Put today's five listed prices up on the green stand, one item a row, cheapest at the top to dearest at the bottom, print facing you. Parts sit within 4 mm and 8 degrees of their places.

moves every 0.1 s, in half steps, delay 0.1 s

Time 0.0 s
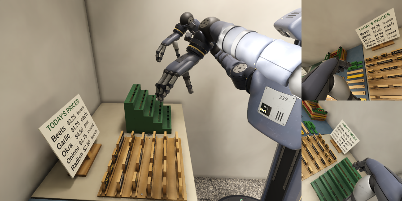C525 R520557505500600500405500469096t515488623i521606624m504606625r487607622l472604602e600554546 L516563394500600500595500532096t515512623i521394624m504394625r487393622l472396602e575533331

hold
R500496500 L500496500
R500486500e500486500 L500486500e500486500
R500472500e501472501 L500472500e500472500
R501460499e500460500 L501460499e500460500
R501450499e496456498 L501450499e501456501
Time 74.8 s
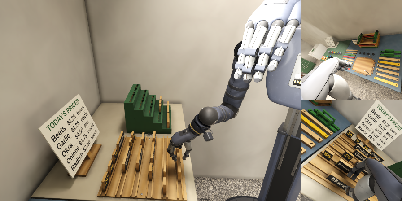C525 R523642405500600500400500508023t515528624i524566625m506566625r490540566l479539559e595618465 L548528340500600500572500570096t515512623i521394624m504394625r487393622l472396602e628499309

R499524501
R497546503t500503500i500497500m500497500
R500546503t500504500i500496500m500496500
R501530501i500496500
R500514500t500503500i500496500m500496500
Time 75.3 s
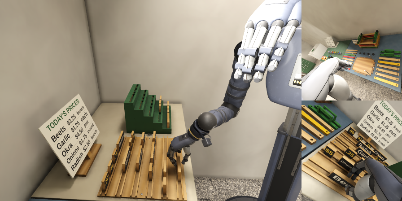C525 R523649406500600500400500508018t515530624i524564625m506563625r490540566l479539559e597618466 L548528340500600500572500570096t515512623i521394624m504394625r487393622l472396602e628499309

R500504500t500503500i500496500m500496500
Ri500496500m500496500
Rt500503500i500495500m500496500
Rt500499500i500495500m500501500
Rt501504499i499499499m500499499r500500499
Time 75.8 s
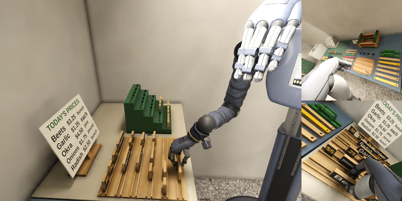C525 R523651405500600500400500508010t515533624i524558626m506558625r490540566l479539559e597618466 L548528340500600500572500570096t515512623i521394624m504394625r487393622l472396602e628499309

R500496500t501510497i499497498m500497498r500500497l500500498
R500474500t502515495i499495497m499494497
R500444500t501513496i499494498r500500497l501500497
R499418501i499493498m499494498r500500497e471502489
R497406508l501501497e462500489
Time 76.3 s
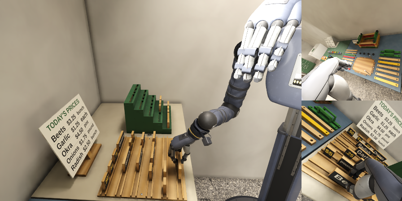C525 R523645406500600500400500508008t515535624i524558625m506558624r490540563l479539557e596618466 L548528340500600500572500570096t515512623i521394624m504394625r487393622l472396602e628499309

R494418537r500500497e470496509
R490438568r500500497l500500498
R487464590l500500498
R484484601r500501497l500500498
R484494604
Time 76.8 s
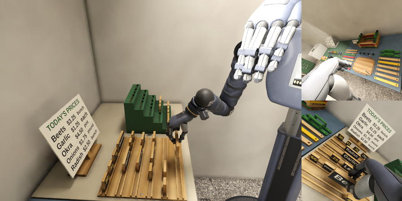C525 R521626418500600500400500507008t515535624i524558625m506558625r491540559l479540554e591616472 L548528340500600500572500570096t515512623i521394624m504394625r487393622l472396602e628499309

R485494603
R484494601r499501499l500501499
R484494601
R485494603501500504500
R485494603504502510500m500494497r500501499l500501499
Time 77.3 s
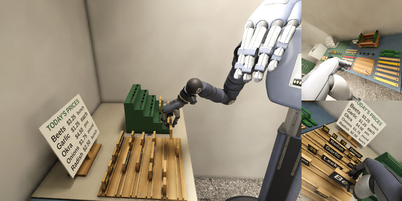C525 R517625446500600500400500507008t515535624i524558625m506558625r490542557l479541552e601608489 L548528340500600500572500570096t515512623i521394624m504394625r487393622l472396602e628499309

R488496603507502519500
R489496602508502526500
R491494600508502528500
R489494602508502528500
R488498600506500527500e556464515
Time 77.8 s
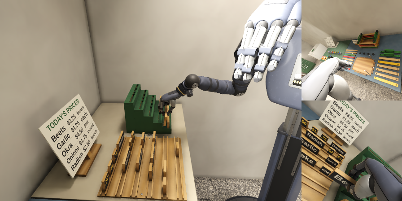C525 R513623474483598505402482508008t515535624i524557625m506558625r490542556l478542551e619599497 L548528340500600500572500570096t515512623i521394624m504394625r487393622l472396602e628499309

R488502597507500524500e542462518
R490512579504502516500e525474512
R493520554503502509500e511488506
R497516525e504496502
R498506507
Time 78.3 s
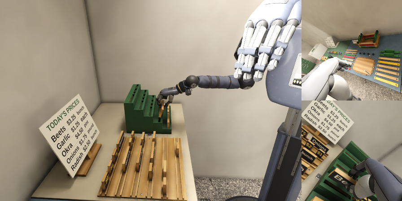C525 R510625497466594509406466508008t515535624i524557625m506558625r490542556l478542551e628591501 L548528341500600500572500570096t515512623i521394624m504394625r487393622l472396602e628499309

hold
hold
hold
hold
R499520499503500500500
R499540499
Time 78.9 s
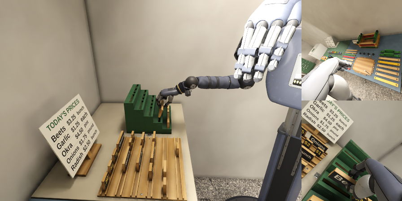C525 R509626498466594510407465507008t515535624i524557625m506558625r490542556l478542551e628591500 L548528340500600500572500570096t515512623i521394624m504394625r487393622l472396602e628499309

R499538499503500500500
R500522497
R506510494
R507504493499500499500
R502500493497500491500
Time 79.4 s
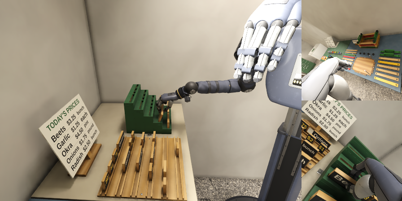C525 R509633497466593512407465507008t515535624i524557625m506558625r490542556l478542551e628594497 L548528340500600500572500570096t515512623i521394624m504394625r487393622l472396602e628499309

R492502497496500482500
R486506503495498477500
R484512504492498477500
R484514507489498477500
R486514505491500479500
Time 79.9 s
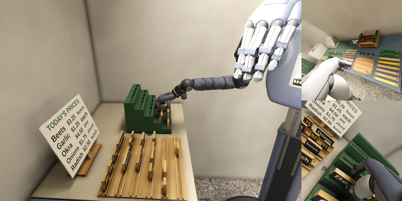C525 R508635497480598507402479507008t515535624i524557625m506557624r490542556l478542551e621591504 L548528341500600500572500570096t515512623i521394624m504394625r487393622l472396602e628499309

R493508504496500487500
R497504500499500496500
R500500500
hold
Rt501509497i499495498m500496498
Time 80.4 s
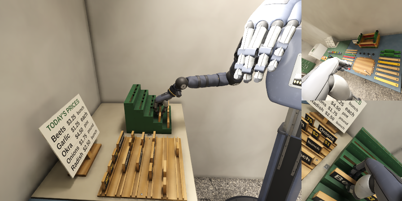C525 R506637498490599503401490508008t515535624i524557625m506557624r490542556l478542551e614588508 L548528340500600500572500570096t515512623i521394624m504394625r487393622l472396602e628499309

Rt500503499i500498499m500498499
R503500500t500499500i500501500m500501500
R503498500t500498500i500502500m500502500
R503494500t500497500i500503500m500503500
R500474497t500497500e499504499
R495450489t500498500i500502500m500502500e493516490
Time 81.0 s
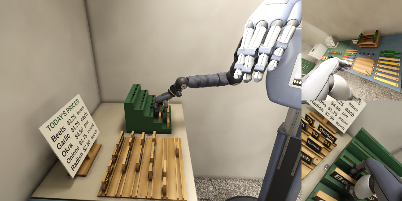C525 R507636498490599503401490508012t515533624i524560625m506560625r490542556l478542551e615588508 L548528340500600500572500570096t515512623i521394624m504394625r487393622l472396602e628499309

R482438467500500503500i500503500r500499502l500499501e478520488
R470440446501500504500t500497500i500504500m500504500r500497503l501497503e461518493
R459452428500500503500r500498506l501498505
R454470420r500499504l500499503
R451494417499500496500r500500503l500500502
